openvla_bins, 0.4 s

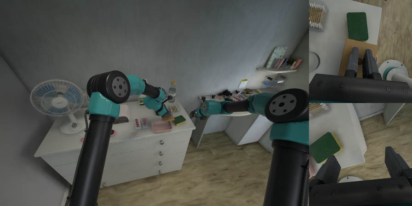R 321 93 886, -7 36 93, 100 -2 8, 94. L 100 82 873, 65 49 58, 23 60 -77, 13. Camera 715, 0 -79 -61

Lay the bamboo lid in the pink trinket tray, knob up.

128 128 128 128 128 128 255 102 159 131 127 128 130 1
